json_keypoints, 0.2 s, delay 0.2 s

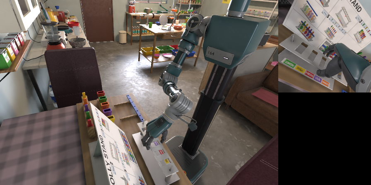R 523 61 109, 0 -1 -100, 98 -21 0, 60, tips 17 9 125, 22 84 126, 3 84 126, -9 40 66, -21 39 60. Camera 851 315 673, -52 -62 -58, -79 61 6
{"arm": {"points": [523.1, 62.0, 228.8, 483.9, 69.0, 108.7, 562.2, 52.3, 108.8], "thumb": [17.0, 9.0, 125.3], "index": [21.6, 84.4, 125.9], "middle": [2.8, 83.8, 126.0], "ring": [-9.5, 40.2, 66.5], "little": [-21.3, 39.0, 59.9]}}

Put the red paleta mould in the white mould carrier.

{"arm": {"points": [522.2, 61.8, 246.3, 478.9, 69.6, 126.2, 565.4, 51.2, 126.4], "thumb": [16.0, 5.0, 124.3], "index": [23.3, 88.5, 124.9], "middle": [6.0, 89.2, 125.0], "ring": [-9.5, 40.2, 66.6], "little": [-21.2, 39.0, 60.0]}}
